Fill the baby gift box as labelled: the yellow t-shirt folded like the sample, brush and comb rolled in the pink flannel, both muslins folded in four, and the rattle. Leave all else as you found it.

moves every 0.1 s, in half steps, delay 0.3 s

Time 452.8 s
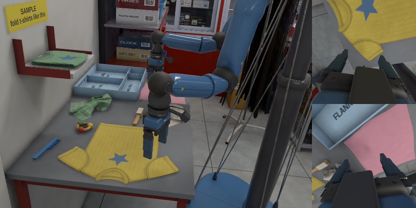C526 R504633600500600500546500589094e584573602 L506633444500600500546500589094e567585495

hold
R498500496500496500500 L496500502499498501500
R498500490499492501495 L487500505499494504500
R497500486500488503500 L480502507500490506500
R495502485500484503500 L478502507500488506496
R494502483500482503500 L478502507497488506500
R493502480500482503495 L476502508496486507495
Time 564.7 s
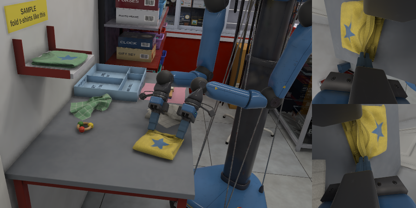C526 R503649501481576438469436430003e567616596 L531649489468576444531564570004e629614525

R500498503
R501496501
L501498501
hold
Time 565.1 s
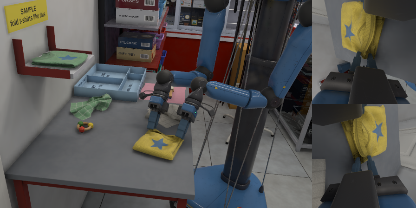C526 R502648501481576438469436430022e567616596 L531648489468576444531564570022e629613525

R502498504 L502496504
R503494508 L503494508
R505490513501500499500 L505490513
R508486515 L508488515503500500500
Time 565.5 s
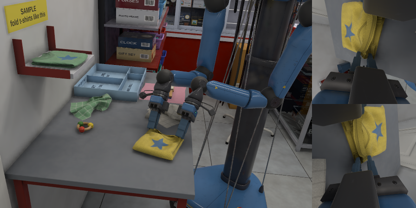C526 R503648501481576438469436430022e567616596 L531648489468576444531564570022e629614525

R508484518503500500500 L508486518
R508484518503500500503 L508484518501500499503
R505486513503500500500 L505484513503500497500
R503488508504500498507 L503486508504500498507
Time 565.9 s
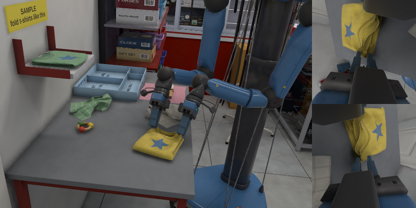C526 R504645504481577439469436429022e568616597 L533646492468577445531563571022e630614526

R502488504507500495500 L502488504507500498500
R501488501511500494513 L500490503511500494506
R501490501517500494500 L500488503515500492500
R500490503521500492505 L501490501521500492505
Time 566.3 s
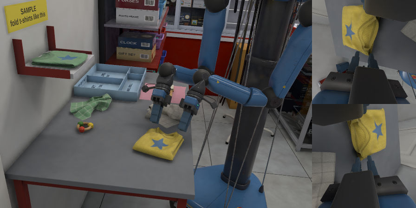C526 R505642507482579441468439427025e569616598 L534642494469579447532561572029e630614526

R501492501524500489500 L501492501525500490500
R501492501524500489505 L500492503525500487505
R502492504525500490500 L502492504524500489500
R502492504524500489505 L502492504522500490505
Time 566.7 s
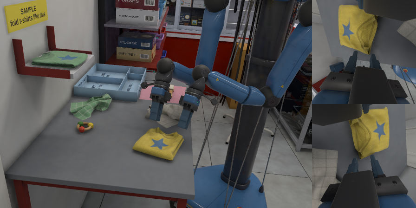C526 R505640507487587452465451420040e564615593 L534640495474587458535549580040e626613525

R501494501519500491500 L501494501518500492500
R501496501514500494500 L501496501514500494500
R501496501508500497500 L501496501508500497500
hold
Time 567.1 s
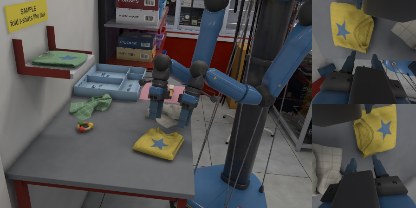C526 R506638508495595470461471413050e556613582 L534639496482595476539530587050e619610521

hold
hold
hold
hold
R500502500
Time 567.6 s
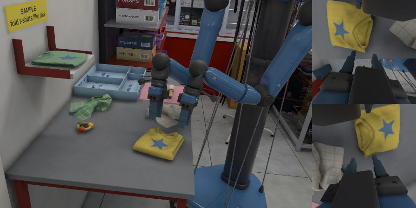C526 R506638508496596474461474412050e555613580 L534638496483596479539526588050e618610521

hold
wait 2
R498504496 L500506497501500499497
R497512492501500499496 L497512494501500499494
R494516489504500498500 L497516492503500500500
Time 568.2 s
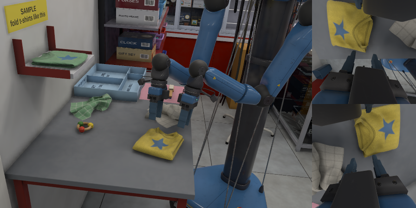C526 R506638508496596474461474412050e555613580 L534638496483596479539526588050e618610521

R494518486504500498494 L497518492503500500491
R494518486504500498500 L497518492
R495518487 L497518492501500499497
R495518490503500500500 L498518493
